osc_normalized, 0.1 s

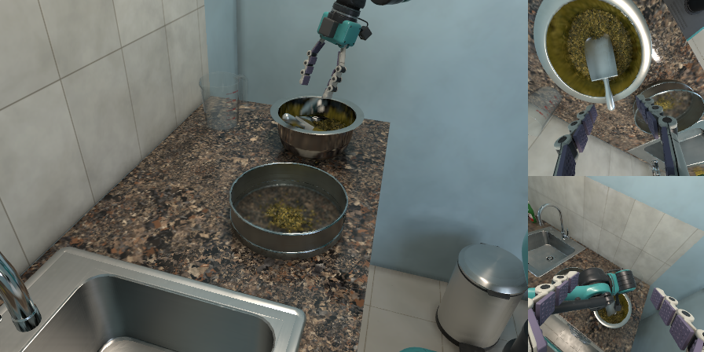R 446 -263 577, 81 28 -51, 38 -92 9, 116. L 623 -224 213, 25 19 -95, -82 56 -10, 70. Camera 462 721 599, 24 -79 -57, -95 -30 1

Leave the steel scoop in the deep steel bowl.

[0.000, 0.000, 0.000, 0.000, 0.000, 0.000, -1.00, -0.006, 0.006, 0.023, 0.000, 0.000, 0.000, -0.21]
